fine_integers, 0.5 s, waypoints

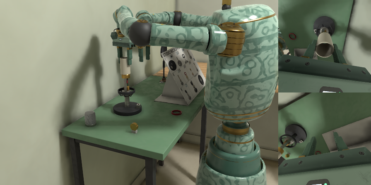R 487 -140 220, 0 1 -100, -34 -94 -1, 53. L 526 78 251, 1 0 -100, 91 -42 1, 47. Base. Camera 124 1265 528, 26 -91 -33, -96 -26 -3
48680,-13953,21990,-30878,5475,26,5285,52612,7768,25063,26490,16834,117,4698,0,0,0

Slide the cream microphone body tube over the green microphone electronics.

48673,-13941,21994,-30881,5474,25,5285,52576,7742,21836,26487,16836,106,4394,-9,-6,-1
